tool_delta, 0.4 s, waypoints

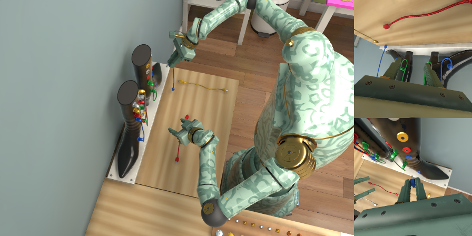R -5 1209 933, -54 82 -19, -32 0 95, 14. L 22 1336 694, -54 57 61, -75 0 -67, 60. Base. Camera 1459, 1 88 48, 100 -2 0

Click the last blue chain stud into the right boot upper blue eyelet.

R529480447495500508486 L475410556500500499500 B500500500
